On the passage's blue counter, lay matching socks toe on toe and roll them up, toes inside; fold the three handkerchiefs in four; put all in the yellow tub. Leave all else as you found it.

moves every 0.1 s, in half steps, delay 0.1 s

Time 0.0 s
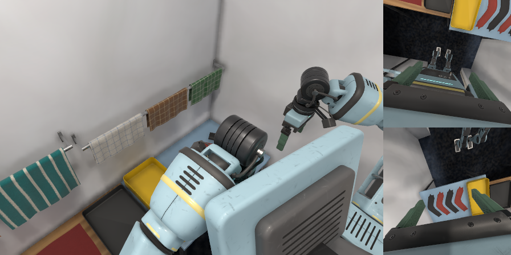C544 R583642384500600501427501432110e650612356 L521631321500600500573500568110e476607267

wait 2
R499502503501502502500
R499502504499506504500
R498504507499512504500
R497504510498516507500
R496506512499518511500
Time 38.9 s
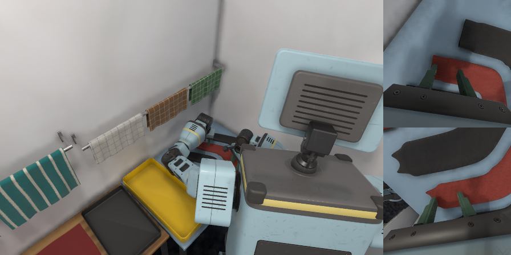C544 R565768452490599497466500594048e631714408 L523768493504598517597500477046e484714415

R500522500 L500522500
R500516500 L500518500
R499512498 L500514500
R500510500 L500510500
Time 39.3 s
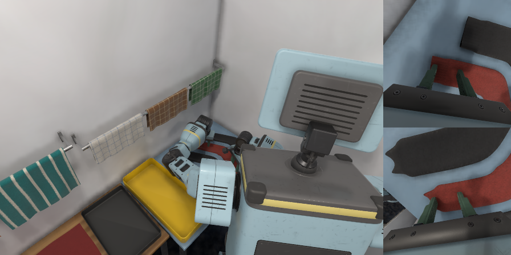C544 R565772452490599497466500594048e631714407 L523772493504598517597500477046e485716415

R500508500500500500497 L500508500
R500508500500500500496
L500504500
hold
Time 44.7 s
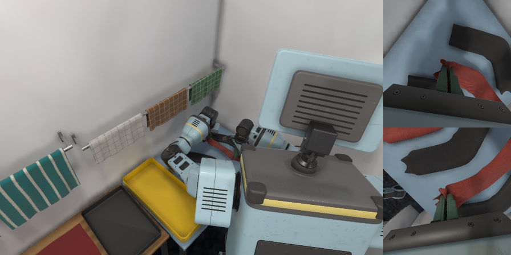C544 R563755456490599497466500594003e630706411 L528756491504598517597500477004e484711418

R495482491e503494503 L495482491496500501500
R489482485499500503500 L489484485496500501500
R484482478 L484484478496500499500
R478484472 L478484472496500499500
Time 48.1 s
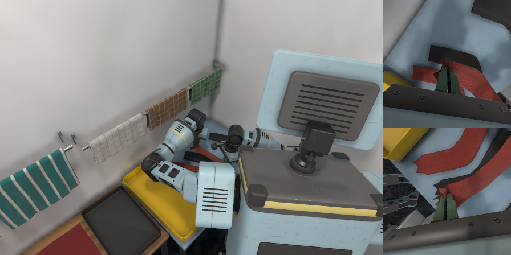C544 R545744434487599495467500594003e624707413 L510745468502600508597500477004e465708403

R526500508500508500500 L538500519500508500500 B500500520
R529500509500508500500 L538500519500508500500 B500500522
R531500511500508500500 L541500520502510499500 B500500523
R534500512500508500500 L543500521502510499500 B500500523
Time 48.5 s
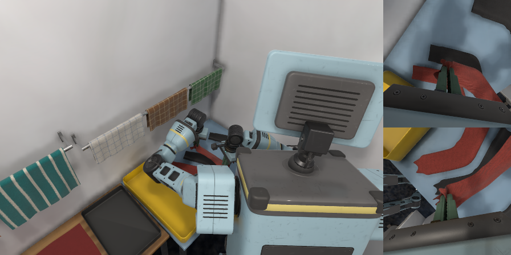C544 R545744434486599495467500594003e624709416 L509745468502600508597500477004e467709402

R531500511500510500500 L544498523500508500500 B500500523
R531500511500510500500e529502505 L544500523500508500500 B500500523
R533502510499510498500e532500506 L544500523500510500500 B500500524
R533500510500508500500 L543500521500510500500 B500500524
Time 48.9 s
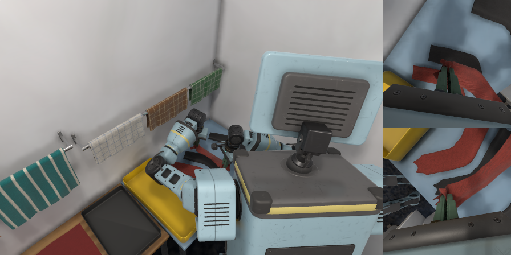C544 R545744434487599496467500594003e625710420 L510745468502600508597500477004e470709400

R531500511500508500500 L542500519500510500500 B500500523
R529500509500508500500 L541500520502508499500 B500500522
R529500509499508498500 L539500521502508499500 B500500521
R527500510499508498500 L536500519500508500500 B500500520
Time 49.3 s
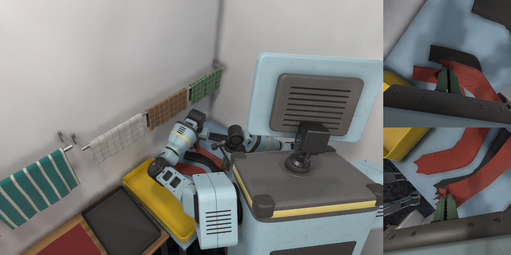C544 R545744433487599495466500594003e625711424 L509745468502600509597500477004e472709398

R524500509500508500500 L533498516500506500500 B500500518
R522500507500508500500 L530500515500506500500 B500500516
R519500506500506500500 L528500514500506500500 B500500514
R516500505500504500500 L523500511500506500500 B500500513
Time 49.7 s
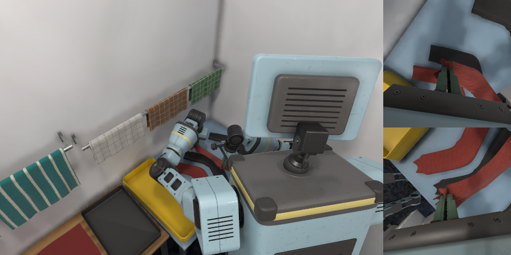C544 R545744434487599495467500594003e625712427 L509745468502600509597500477004e474708396

R514502504500504500500 L518500509 B500500510
R510500503 L513500506500502500500 B500500508
R507500502500502500500 L510500505500502500500 B500500505
R504500501 B500500503
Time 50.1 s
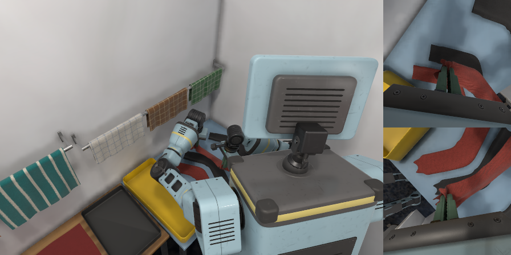C544 R545744433487599495466500594003e625713428 L509745468502600509597500477004e476708395

hold
hold
hold
R482512485 L480512486
R463524470 L463524470
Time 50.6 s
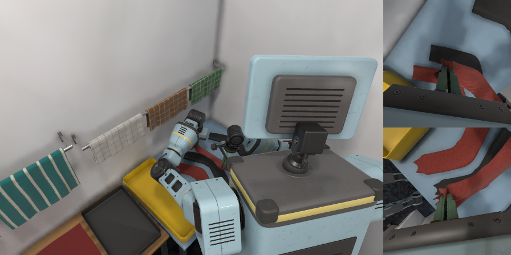C544 R545744433487599495466500594003e625713428 L509745467502600509597500477004e476708395

R454530463 L454530463
R456528464 L456528464
R464528468 L462530469
R468526473 L466528474
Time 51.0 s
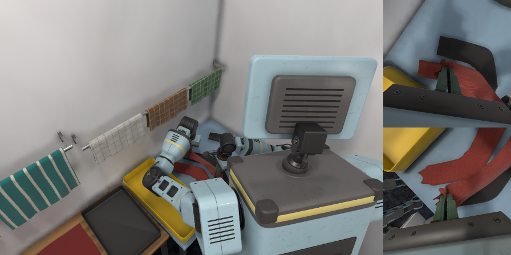C544 R535751425487599495466500594003e618716425 L499752460502600509597500477004e468711387

R473526477 L470526479
R478528480500498500500 L475528481500498500500
R482528485 L482528485
R485528488 L485528488
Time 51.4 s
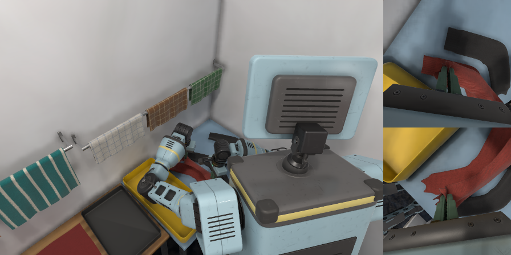C544 R530756421487599495466500594003e613718421 L494757456502600509597500478004e464713381

R486528490 L488528489
R486528490e494504494 L488530489
R489528491 L489528491
R491526492 L489528491
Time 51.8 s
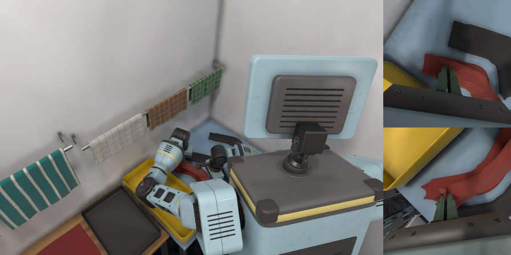C544 R527763419487599495465500594003e610720419 L491764453502600509598500478004e462715377

R493526492 L492526494
R494524494 L494526494
R494522496 L496522495
R494520496 L496518495
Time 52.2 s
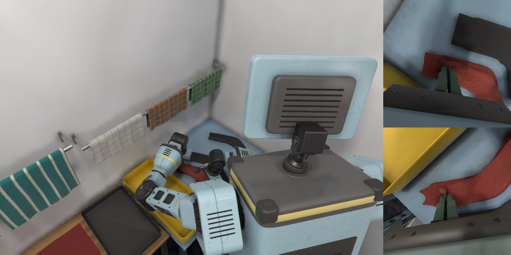C544 R525768417487599495465500594003e609721417 L489769451502600509598500478004e462717375

R497516497 L497516497
R497512499 L497514499
R499512498 L497512499
R499510498 L499510498
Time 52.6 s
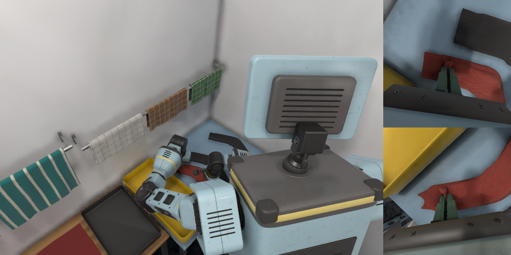C544 R525771417487599495465500594003e608722415 L488772451502600509598500478004e462718374

R500506500 L500506500
hold
L500502500
hold
R499502498500500500510 L498502501500500500510
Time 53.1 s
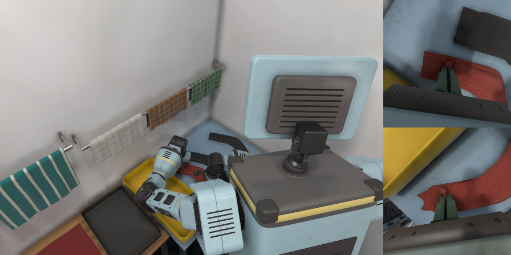C544 R525773417487599495465500594003e608723415 L488773451502600509598500478004e462719373

R503502495500500500505 L494502502500500500504
R503500490500500500504 L490502501500500500509
R504500488 L489500504
R502502489500500500510 L489500504500500500513
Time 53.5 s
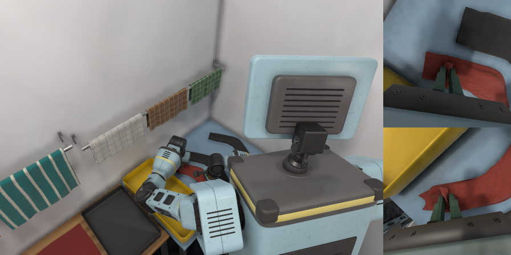C544 R525773415487599495465500594014e609723415 L487774451502600509597500478015e462718373

R503502490 L491500503
R504500492500500500507 L490500501500500500507
R504500492 L490500501
R503500495500500500507 L494500502500500500507
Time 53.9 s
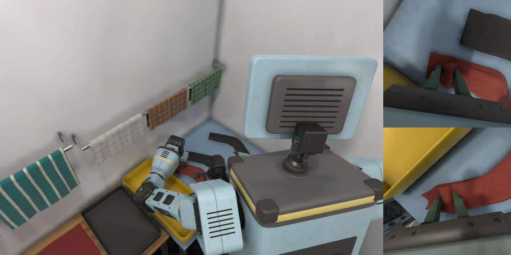C544 R526773413487599495465500594029e609724414 L485773451502600509597500478029e461718373

R503502495 L494500502
R501500496500500500508 L496500501500500500508
hold
R499500498
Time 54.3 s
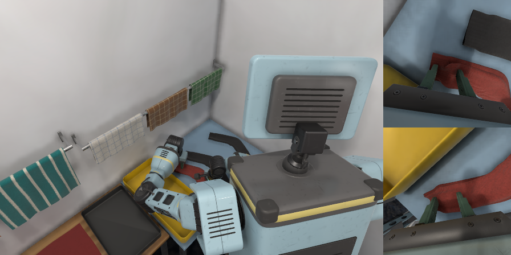C544 R526773412487599495465500594044e610725414 L484773452502600509597500478044e461718373

hold
L498500501
R500498500 L498496501
R500496500 L500488500
R500490500 L500478500
R500484500 L500468500
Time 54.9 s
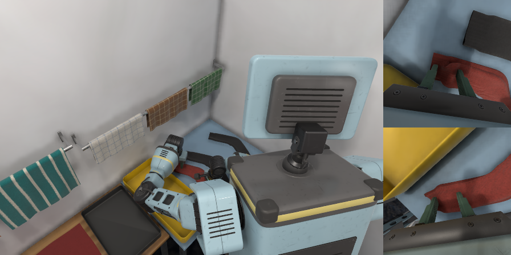C544 R526772412487599495465500594044e610725414 L483773452502600509597500478044e461717373

R500480500e499488509 L500458500
R500480500 L500454500
R501486502 L500470500
hold
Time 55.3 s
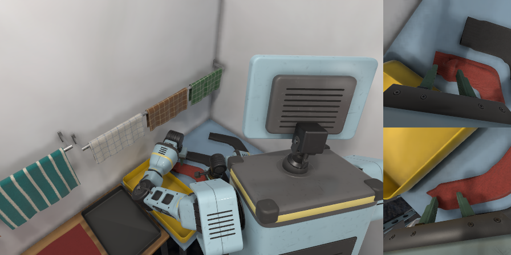C544 R526768412487599496465500594044e610723415 L483764452502600509598500478044e459714374

L500500500
hold
R500502500
R500510500
R499518498
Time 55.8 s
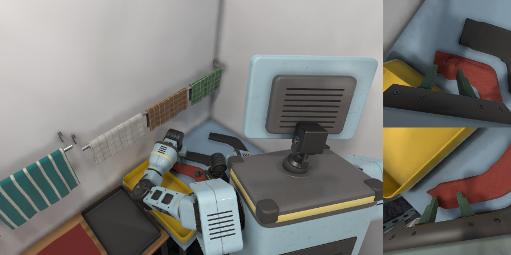C544 R526768412487599495465500594044e610723416 L483763452502600509598500478044e459714374

R499520498
R500516500
R500514500
R500512500
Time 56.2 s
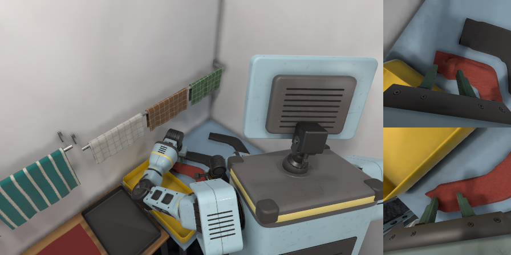C544 R526772412487599495465500594044e610724414 L483763452502600509598500478044e459714374

R500508500
R500504500
R500504500
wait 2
R499504504500500500496
R498504507
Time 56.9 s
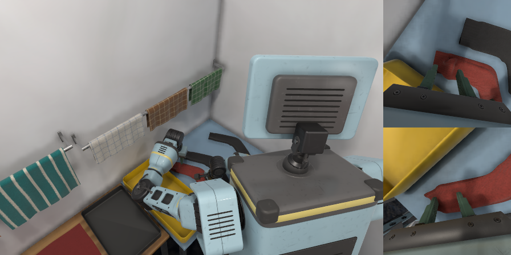C544 R526773412487599496465500594044e610724414 L483763452502600509598500478044e459714374

R497504510500500500496
R497504510500500500496
R497504510
R497504510500500500496
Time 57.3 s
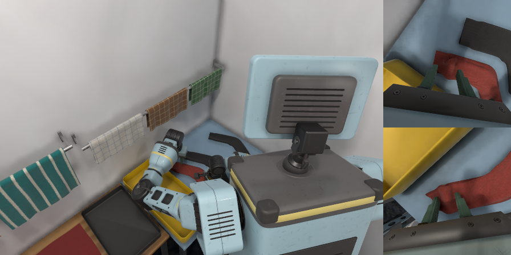C544 R526773413487599496465500594036e609724414 L483763452502600509598500478044e459714374

R499504509
R498504507500500500496
R498504507
R498504507500502500496
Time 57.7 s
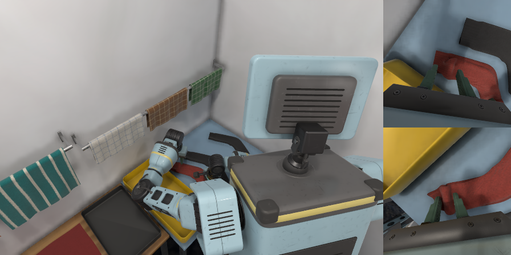C544 R525773415487599496465500594028e609723414 L483763452502600509598500478044e459714374

hold
R499504504500500500496
R499504504
R499504504500500500496
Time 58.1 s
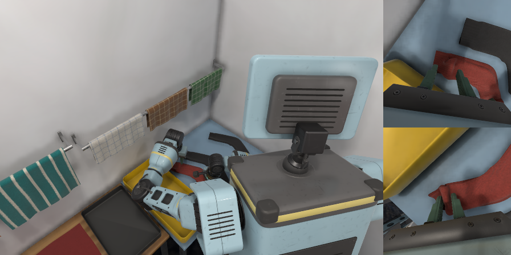C544 R525773416487599496466499594020e609723414 L483763452502600509598500478044e459714374

hold
R501504502500500500496
hold
R503504501499500498497
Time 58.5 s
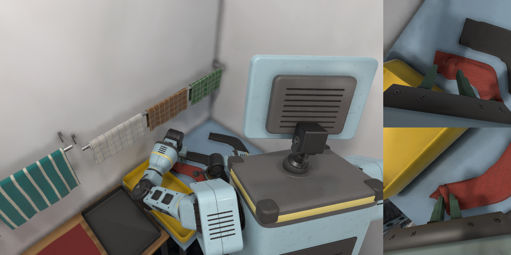C544 R524773416487599496465499594012e608723414 L483763452502600509598500478044e459714374

hold
R500504500500500500497
hold
hold
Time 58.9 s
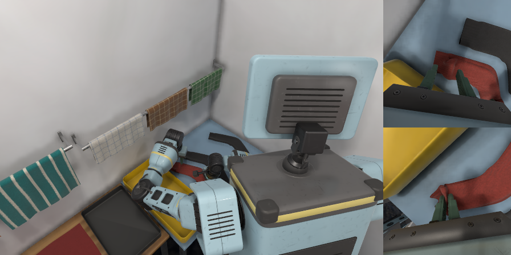C544 R524773416487599496465500594007e608723414 L483763452502600509598500478044e459714374

hold
R502504499500500500497
R502504499500500500505
hold
hold
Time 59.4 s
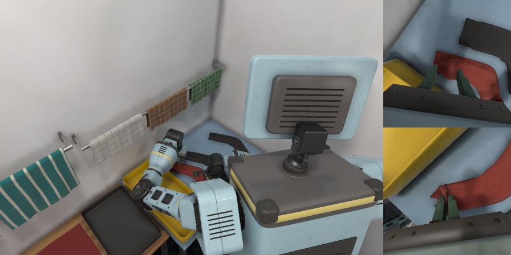C544 R524773416487599496466499594007e608723415 L483763452502600509598500478044e459714374

hold
R497492505505500503500 L500498500
R495480510510500505500 L500494500
R494474513515500508500 L500492500
R494472513515498508500 L500494500
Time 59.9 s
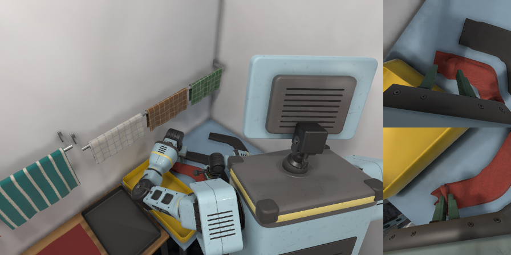C544 R524771417485599499466495594007e609723415 L483762452502600509598500478044e459714374

R494472513515498508500 L500494500
R494472513513500508500 L500492500
R496472512516500509500e509504501 L500492500
R496472512516498509500e508508497 L501492497
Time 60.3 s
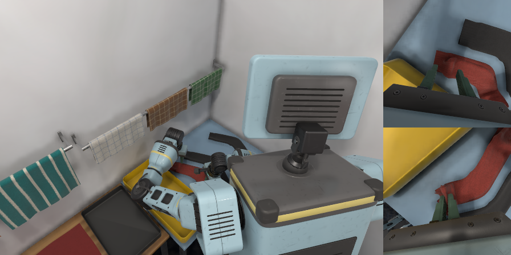C544 R522764420478597512466481592006e610721417 L484760452502600509597500478044e459714374

R495474510515498508500e505508496 L501492497
R495474510515500508500e503506497 L500490500
R495476510515500508500e504508494 L500490500
R498476511516498509500e506510494 L501490497
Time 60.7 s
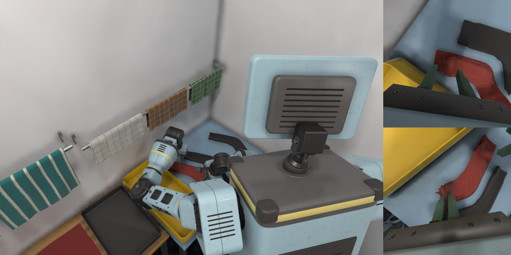C544 R522758423472593523467469589006e612723416 L484758452502600509598500478044e458713374

R498476511518498509500e509516489 L501492497
R498476511518500511500e507520483 L502492499500498500500
R495476510521500512500e508522480 L504490499503490495500
R498476511521498512500e510522480 L506488498508482491503
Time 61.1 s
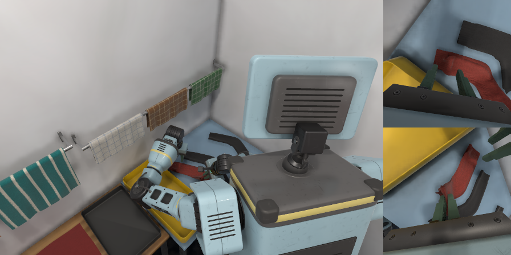C544 R521754425467589532468457585006e613726414 L484757451502600509598500478044e458713375

R498476511521498512500e509524478 L508486497509478489500
R498474511521500512500e509524476 L511484496508478487500
R498476511523500511500e507524477 L513486494506478485500
R498476511523498511500e509522476 L513484494506478485500e489502480
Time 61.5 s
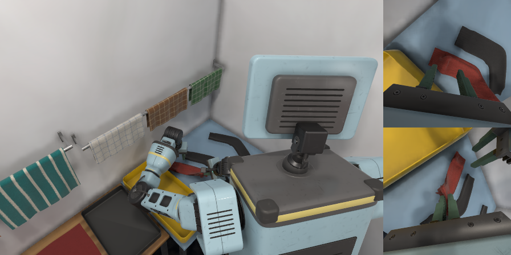C544 R521748427459579545472442576006e615731409 L486754451508599515599493493047e457714371

R499476511521498512500e510522473 L515484493505478484500
R499474511521500512500e510522473 L515482493505480484503
R499478511521500512500e509522471 L516486492502480482500
R499476511521498512500e512520473 L514486491502480482500
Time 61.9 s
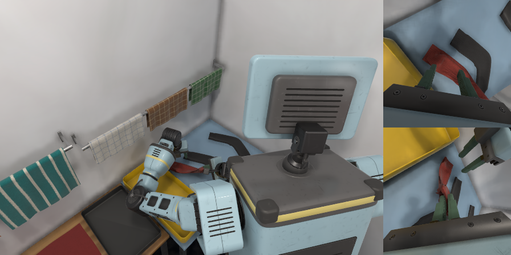C544 R521742430452566558477427565006e617736404 L489750449518596522597480510050e455715367

R499476511521498512500e514514485 L512486492502480482500
R501478510521500512500e515508495 L512488492500480481500
R501480510520500510500e515512489 L513488494500480481500
R501476510521498512500e514516478 L511486496500478481500
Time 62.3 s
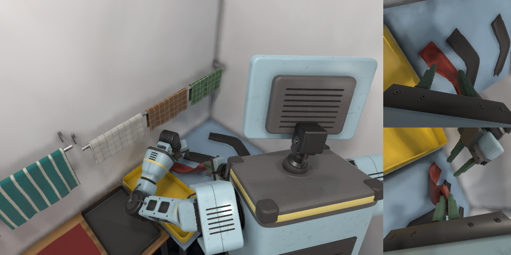C544 R521737432447552567484416552006e620739400 L492747447527593526591467524050e454717363

R501478508521498512500e518514483 L511490494499480479500
R503478508521500512500e520506495 L511488494497480480503
R503478509521500512500e521504499 L509488495497480478500
R503482508520498510500e518508490 L509488495497480478500
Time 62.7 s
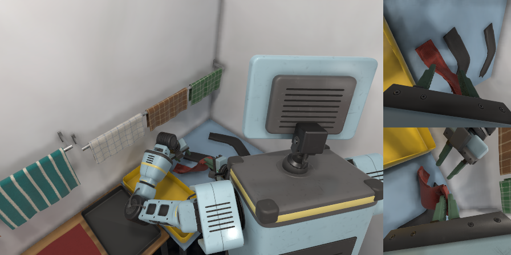C544 R521732434443537573490408538006e623741398 L494744446536588530580454538053e454718360

R501490504513498506500e511508488 L508490493495480479500
R501496502505500503500 L509488495495480479500
L509490495493480479500
R500500500 L511488494492482477503
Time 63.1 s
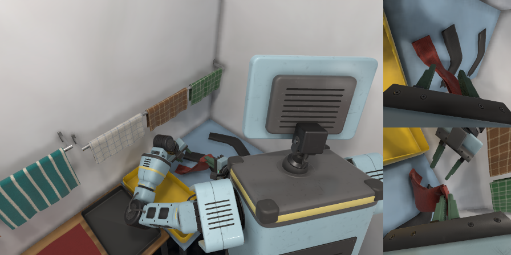C544 R522731435441529575494405531006e626743396 L496742445545583533565444551053e454720356

L509488495492482477500
L509490495490480478500
L508490493490480478500
L507490496491482480500
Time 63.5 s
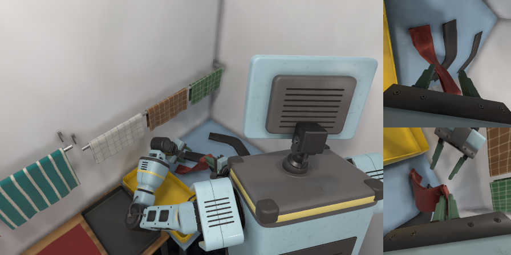C544 R522731435441529575494405531006e626743396 L498739444554577535547438563056e455722353

L505494496494490487500
L502498499498496494500
hold
hold
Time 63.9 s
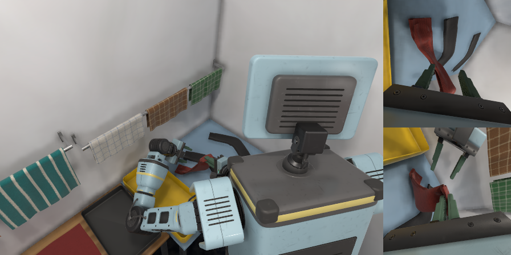C544 R522731435441529575494405531006e626743396 L499738443557573537537437568056e456724352

L503496497495492491500
L507492496490486482500
L507490496488482477500
L507490496488482477503
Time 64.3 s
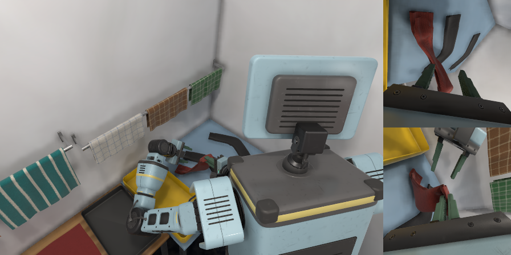C544 R522731435441529575494405531006e626743396 L500737443561570538527437573056e456725351

L506492494486482477500
L508492493485482475500
L508492493485482475500
L508494493483482476500
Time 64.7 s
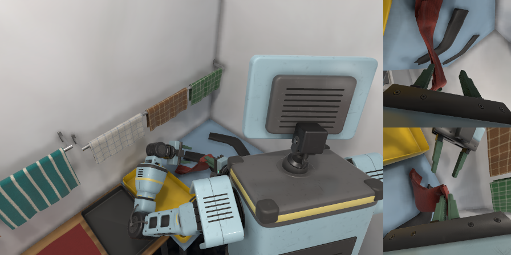C544 R522731435441529575494405531006e626743396 L501735441568562540505442582059e458727348

L506494494483482476500
L508494493483482476500
L506494494483484476500
L508494493482484477503
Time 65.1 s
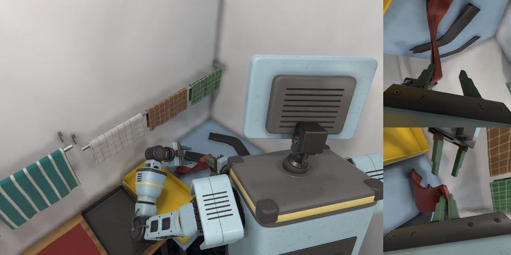C544 R522731435441529575494405531006e626743396 L503734440572555542484454587059e459729345

L506496494482484477500
L506496494482484477500
L506496494480484477500
L508494493479484475500
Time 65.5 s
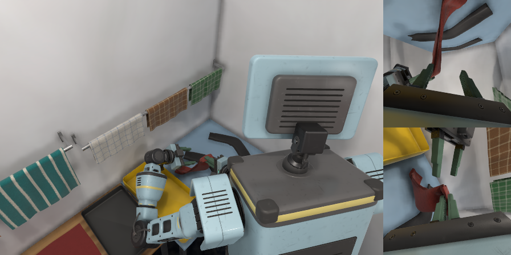C544 R522731435441529575494405531006e626743396 L504733439576548544467470590062e461731342

L506494494479484475500
L506496492479486475500
L506496492480486477500
L506496492478486478500
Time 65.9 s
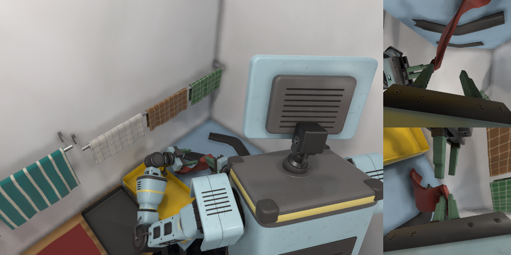C544 R522731435441529575494405531006e626743396 L505732437579540546453492588062e463733339

L506496492477486476500
L506496492477486476503
L506496492477486476500
L506496492477486476500
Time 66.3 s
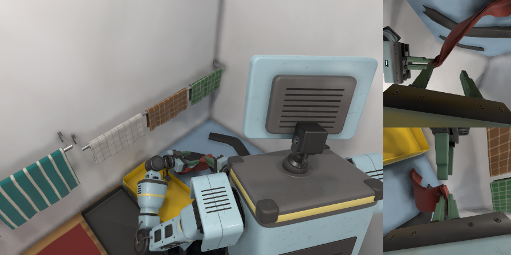C544 R522731435441529575494405531006e626743396 L507731435581534548445515582065e464735336

L506498492475486475500e514510485
L506496492475488475500e513510487
L506496492475488477500e510508486
L504496492475488477500
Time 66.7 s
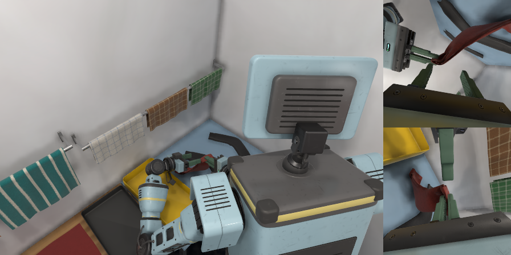C544 R522731435441529575494405531006e626743396 L508730433582528551442540571065e467737332

L503498490475488477500
L505498490473488475500
L506496492473488475500
L504498492473490475503
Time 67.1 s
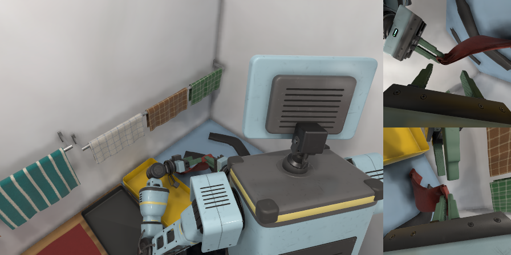C544 R522731435441529575494405531006e626743396 L509730432581524553445560558065e468737329

L503498490475490477500
L505498490475490477500e464470476
L508496491475492477500e413424475
L503500490474492479500e401404481
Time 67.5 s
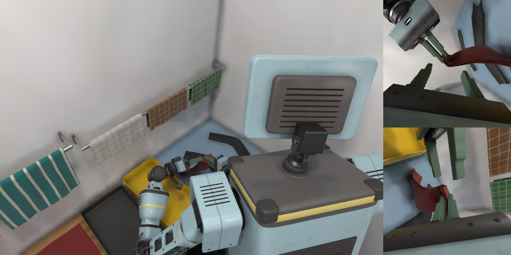C544 R522731435441529575494405531006e626743396 L510729430581519555455581538068e466735325

L501500489474492479500e420410489
L503500490473492477500e440424497
L503498490473492475500e454434501
L503500490470492474503e465444501
